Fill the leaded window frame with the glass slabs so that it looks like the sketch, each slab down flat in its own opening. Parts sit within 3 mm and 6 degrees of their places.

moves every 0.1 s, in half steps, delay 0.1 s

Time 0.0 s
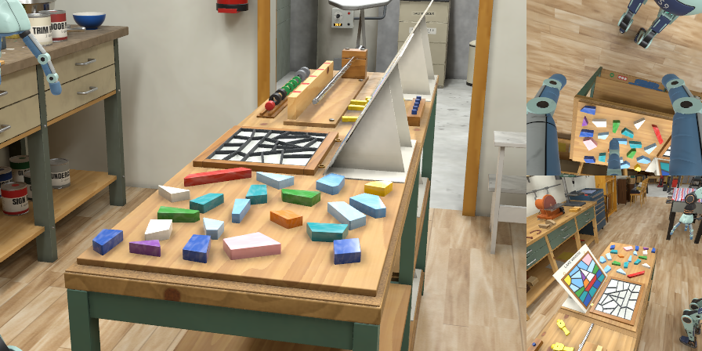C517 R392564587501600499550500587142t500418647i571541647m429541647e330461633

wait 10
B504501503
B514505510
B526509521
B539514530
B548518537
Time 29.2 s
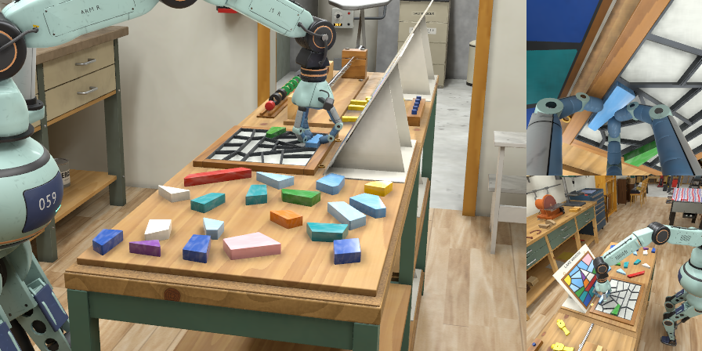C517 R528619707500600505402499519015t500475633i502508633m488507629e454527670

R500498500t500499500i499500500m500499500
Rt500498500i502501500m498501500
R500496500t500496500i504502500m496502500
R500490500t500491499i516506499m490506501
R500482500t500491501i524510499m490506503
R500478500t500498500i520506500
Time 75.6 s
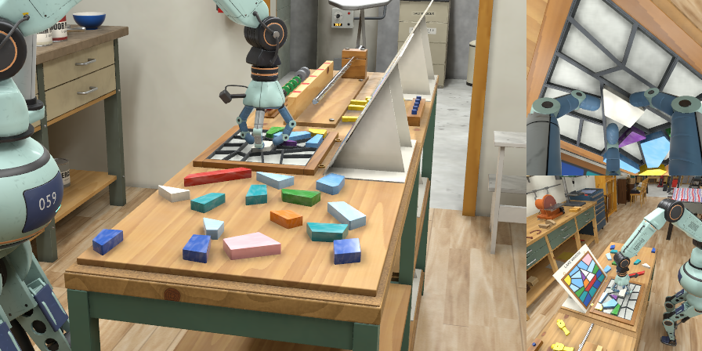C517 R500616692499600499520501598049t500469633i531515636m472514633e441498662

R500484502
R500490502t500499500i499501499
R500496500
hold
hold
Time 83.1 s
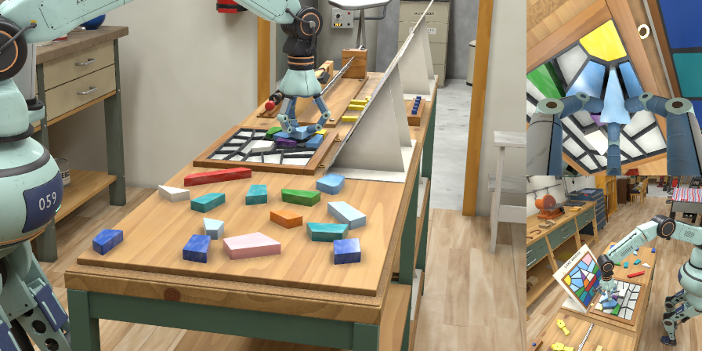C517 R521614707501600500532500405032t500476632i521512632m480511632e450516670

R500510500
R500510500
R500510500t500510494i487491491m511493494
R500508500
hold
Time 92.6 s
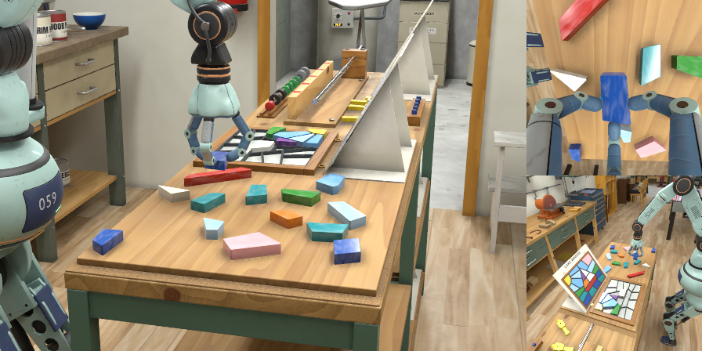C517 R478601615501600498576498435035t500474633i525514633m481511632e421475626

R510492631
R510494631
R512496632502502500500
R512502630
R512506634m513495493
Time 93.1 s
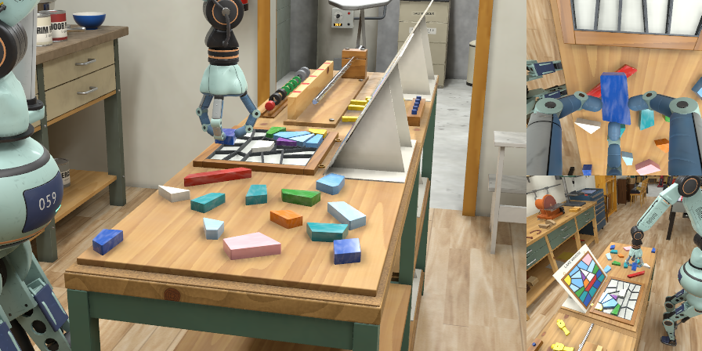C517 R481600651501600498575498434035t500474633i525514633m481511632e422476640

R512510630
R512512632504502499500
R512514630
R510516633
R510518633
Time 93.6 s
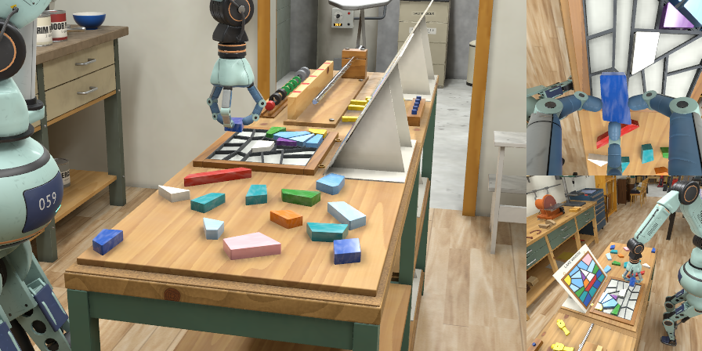C517 R484604687501600499574499433035t500474633i526514633m482511632e428483657

R511522628
R510524624502502500500
R510524620
R508524602
R508524580
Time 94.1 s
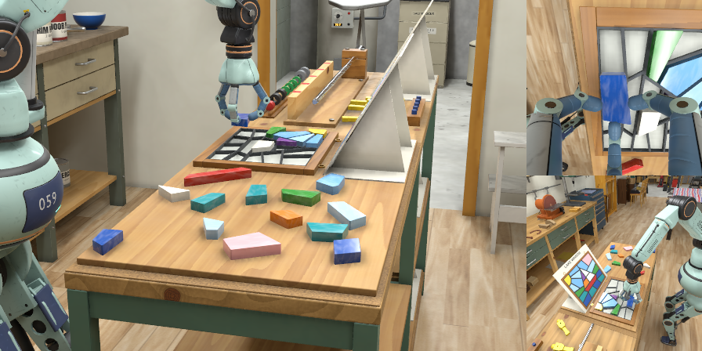C517 R486609719501600499574499432035t500474633i526514633m482511632e433496675

R506520552
R503516528
R500508512
R501502504t500511493i483490489m511495494
hold
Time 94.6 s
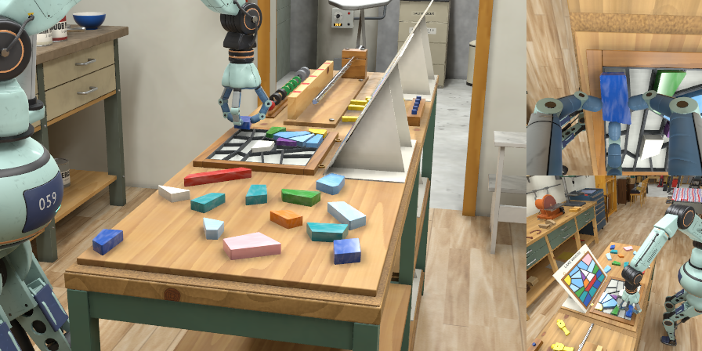C517 R487613727501600500574499432035t500474633i526514633m482511632e435501680

hold
hold
R500502500502502500500
R502506500504504499500
R502510500504504499500
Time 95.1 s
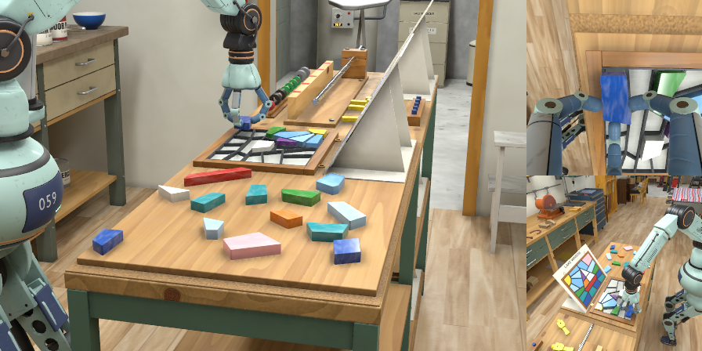C517 R487614727501600501573500431035t500474632i525514633m482511632e435501679

R502510498504504499500
R500510500
R500510500
R500510500
R500510500
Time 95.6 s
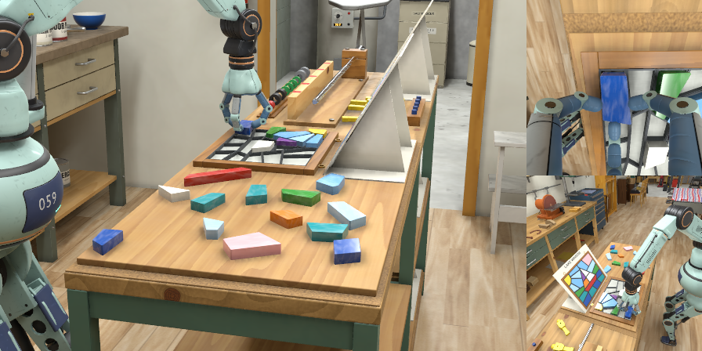C517 R487616727502600503571501430035t500474632i525514633m482511632e436502679

R500508500
R500508500
R500508500
R500508500i483489488m511496494
hold
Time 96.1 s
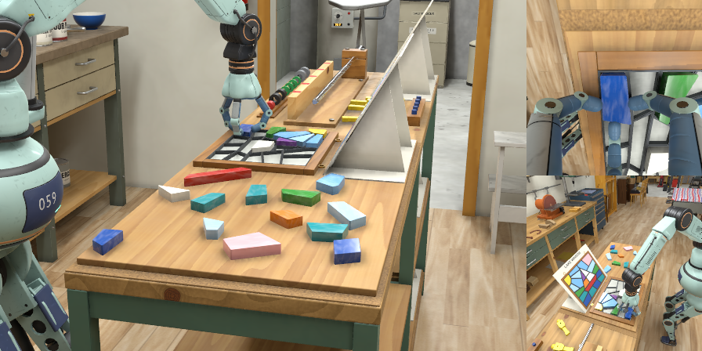C517 R487619727502600503572501430035t500474632i525514633m482511632e436503680

hold
Rt500507496i489493494m506497497
R500500500t500501499i498499499m501499499
R500498500t500498500i501501500m499501500
R500494500t500496500i503502501m497502500
R500488500t500494501i505503504m492505500
R500482500t500496500m492505500
R500480500i500500499m494503501
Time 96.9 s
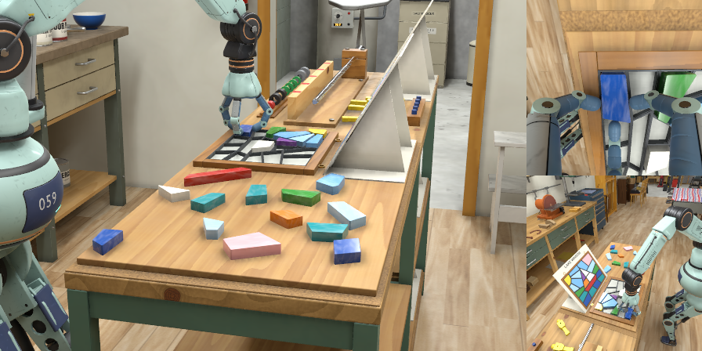C517 R487617727502600503571501430045t500469633i529517635m477514632e436502679

R500480500
R500484500m499500500
R500490500
hold
hold
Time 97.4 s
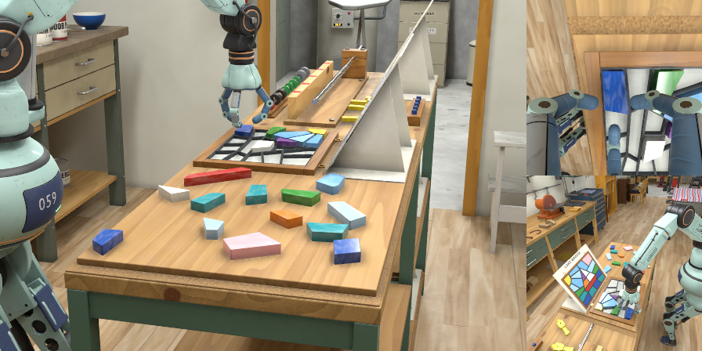C517 R487613727502600503571501430048t500468632i528516633m473516632e435500679

hold
R500498478500502502500t500501501i498499500m502499500
R498496449500506502500t500504499i493496497m507496497
R496492417500512500500t500501500i498499499m502499499
R494488397500516500500t500505497i493496496m507496497
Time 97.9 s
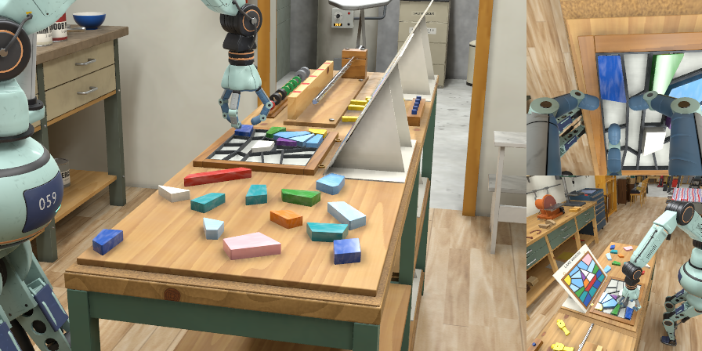C517 R487612717501600503568502427040t500470632i524514632m477514631e434495673

R493486381500518500500t500499501i499499500m500500501
R492484375498520500500t500505498i493496497m507496498
R491480371498522502500t500500501i503502502m497502502
R494478375498522502500t500500501i503502502
R495482373496522501500
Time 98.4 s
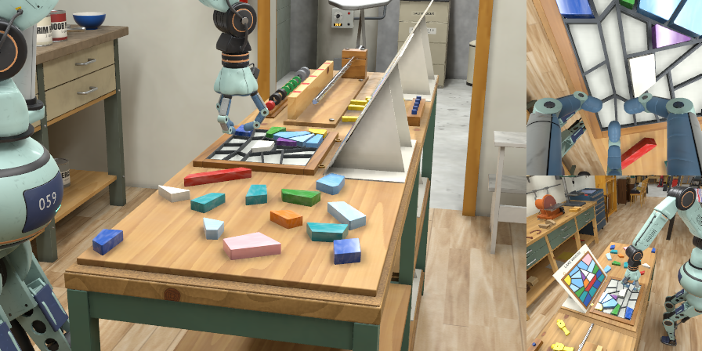C517 R485608683501600504553502415036t500473632i522513631m478513631e430484654

R495490373496524501500m498501501
R495496373498524502500
R495500371498524502500
R495504373496524501500
R495508373496526501500
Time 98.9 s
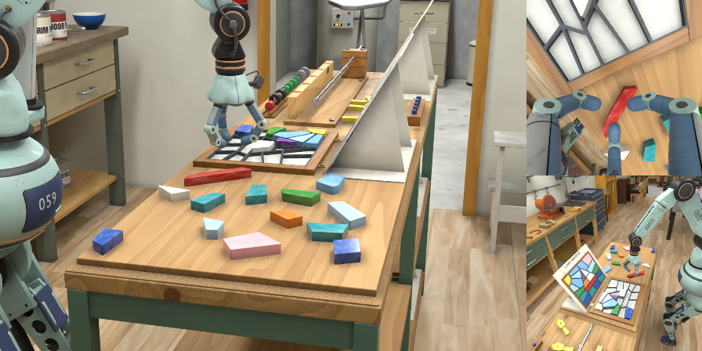C517 R483607648501600502533502405040t500472633i524514632m476514632e427479638

R494508375496524501500
R494508375496524501500
R495510373496524501500
R495510371498524500500
R495510373498522500500
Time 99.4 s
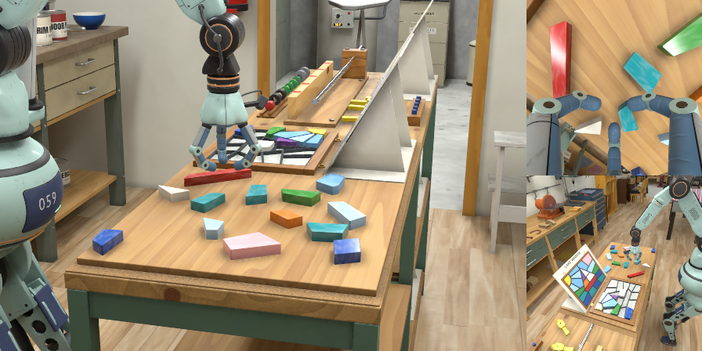C517 R481609613501600501510501400040t500472633i524514632m476514632e427480624

R495512373498520500500
R496512378496518501500
R495512381496518501500
R494512399498514500500
R497512421498510500500
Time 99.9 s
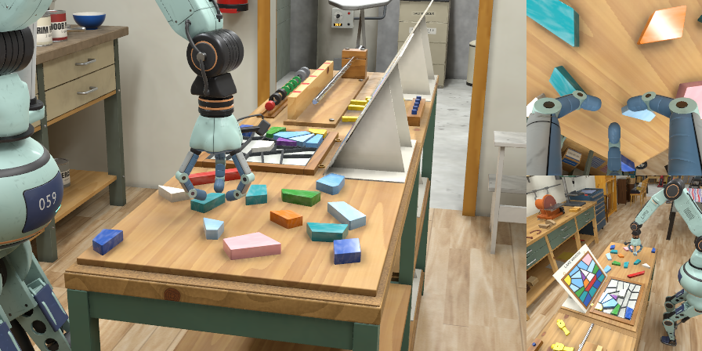C517 R480612581500600500493500400040t500472633i524514632m476514632e429486608

R498510449498506500500
R498506472498504500500
R499504486
hold
hold
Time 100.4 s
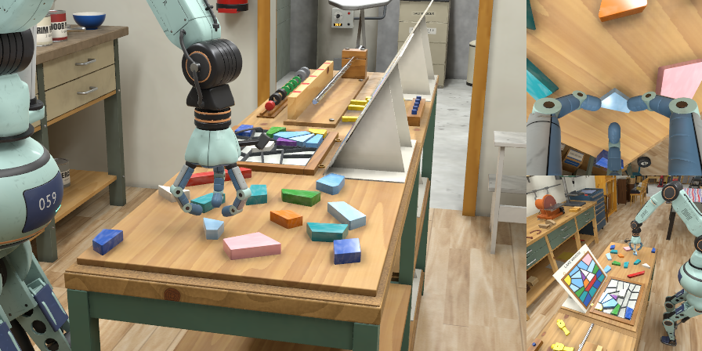C517 R479614573500600499489499401040t500472633i524514632m476514632e430488604

hold
hold
R500510500500500498500
R500522500
R500526500
R502524500
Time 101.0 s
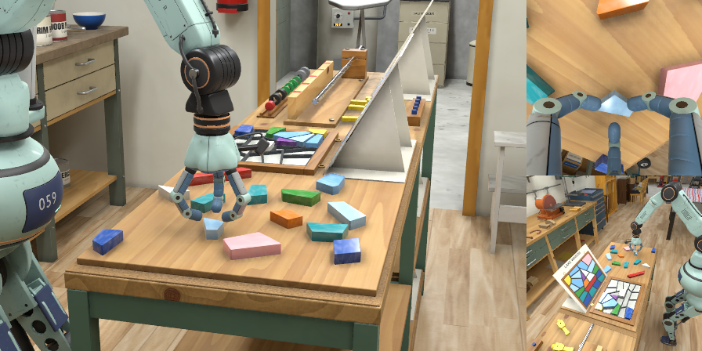C517 R479618573501600499489499401040t500472633i524514632m476514632e431490603

R500516500
R500510500
hold
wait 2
Rt500506500i496498500m504497500
hold
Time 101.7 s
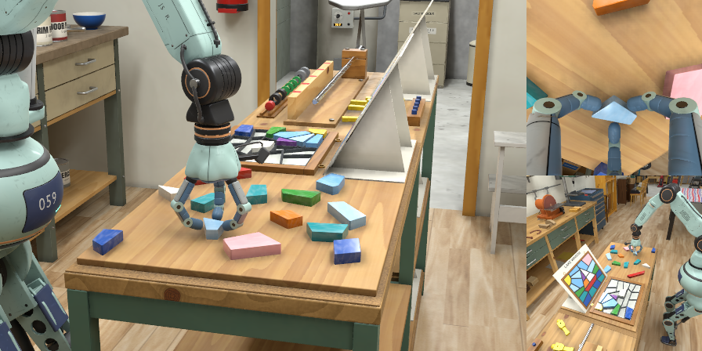C517 R479620573501600499489499401040t500472633i524514632m476514632e432491603

Ri496498500
Rt500503500i496497500m504498500
Rt500498500i496497500m504498500
Ri499500500m501500500
Rt500503498i495497497m505497497
Rt500507495i490495493m510495493
